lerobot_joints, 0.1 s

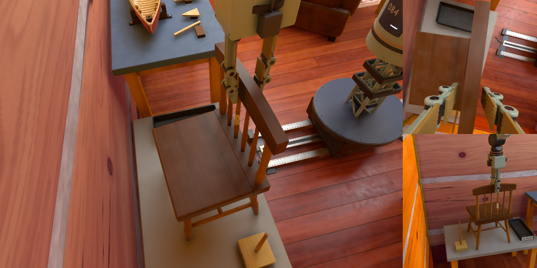R joints -23 47 84 0 49 107, 850 342 982, 0 0 -100, -99 -11 0, 50. Torso joints 156. Base. Camera 1014 728 1398, -7 -57 -82, -97 22 -6
{"j1.pos": -22.7, "j2.pos": 46.9, "j3.pos": 84.4, "j4.pos": -0.1, "j5.pos": 48.8, "j6.pos": 106.6, "grip.pos": 28, "t1.pos": 156.2, "forward.pos": 0.0, "left.pos": 0.0, "turn_left.pos": 0.0}

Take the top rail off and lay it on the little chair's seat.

{"j1.pos": -22.7, "j2.pos": 46.8, "j3.pos": 84.4, "j4.pos": -0.1, "j5.pos": 48.8, "j6.pos": 106.6, "grip.pos": 6, "t1.pos": 156.2, "forward.pos": 0.1, "left.pos": 0.0, "turn_left.pos": 0.0}
